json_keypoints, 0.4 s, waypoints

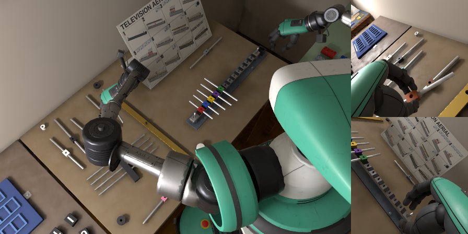R 506 -271 987, 5 7 -100, 62 78 8, 24, tips 15 28 124, 24 67 125, 6 66 125, -10 40 66, -21 39 60. L 533 400 881, 14 7 -99, 19 -98 -4, 13, tips 15 -32 124, 24 -61 125, 7 -60 125, -9 -41 58, -21 -40 52. Base. Camera -100 360 1835, 46 -16 -87, -33 -95 0
{"right": {"points": [500.1, -278.7, 1106.3, 492.0, -287.7, 984.9, 519.2, -253.5, 988.5], "thumb": [15.1, 27.7, 124.4], "index": [23.5, 66.6, 125.5], "middle": [6.5, 66.3, 125.0], "ring": [-9.9, 40.0, 65.8], "little": [-21.1, 38.8, 59.8]}, "left": {"points": [516.5, 391.8, 999.5, 536.0, 383.9, 880.2, 529.7, 416.4, 881.6], "thumb": [15.0, -32.5, 123.8], "index": [23.9, -60.9, 125.4], "middle": [6.8, -60.3, 125.0], "ring": [-9.5, -40.7, 57.7], "little": [-21.4, -40.3, 52.5]}, "base": [0.0, 0.0, 0.000]}

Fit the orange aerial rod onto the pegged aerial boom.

{"right": {"points": [500.1, -278.4, 1106.5, 492.2, -287.3, 985.1, 519.2, -253.5, 988.6], "thumb": [15.1, 28.6, 124.2], "index": [23.5, 66.7, 125.5], "middle": [6.4, 65.7, 125.2], "ring": [-9.9, 40.1, 65.7], "little": [-20.8, 38.7, 59.8]}, "left": {"points": [508.0, 316.9, 1002.3, 521.2, 305.0, 883.2, 529.2, 323.4, 883.9], "thumb": [16.9, -48.8, 118.4], "index": [22.8, -53.4, 122.4], "middle": [6.2, -53.6, 122.3], "ring": [-10.5, -41.6, 56.8], "little": [-21.2, -40.8, 51.9]}, "base": [0.0, 0.2, 0.000]}
